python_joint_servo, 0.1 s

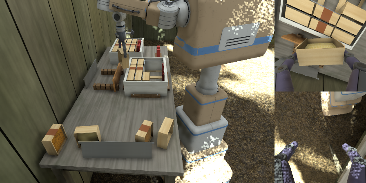R joints 107 47 -115 118 -73 4 78, 339 -313 236, 0 0 -100, 16 99 0, 111, tips 0 -64 146, 0 64 146. L joints 109 53 -118 94 -75 9 132, 402 410 251, 3 0 -100, -100 -4 -3, 102, tips 0 61 147, 0 -58 147. Torso joints 634. Base. Camera -711 639 728, 78 -22 -58, -30 -95 -4
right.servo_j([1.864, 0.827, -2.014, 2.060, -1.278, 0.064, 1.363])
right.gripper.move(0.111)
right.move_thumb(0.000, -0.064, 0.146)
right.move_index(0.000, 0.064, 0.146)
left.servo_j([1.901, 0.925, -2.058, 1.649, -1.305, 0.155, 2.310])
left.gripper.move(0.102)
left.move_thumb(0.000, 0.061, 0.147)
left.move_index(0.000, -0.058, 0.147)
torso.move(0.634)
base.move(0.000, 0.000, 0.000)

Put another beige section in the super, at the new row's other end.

right.servo_j([1.864, 0.828, -2.014, 2.060, -1.277, 0.063, 1.362])
right.move_thumb(0.000, -0.064, 0.147)
left.servo_j([1.882, 0.801, -2.035, 1.683, -1.273, 0.162, 2.366])
left.gripper.move(0.088)
left.move_thumb(0.000, 0.046, 0.148)
left.move_index(0.000, -0.036, 0.148)
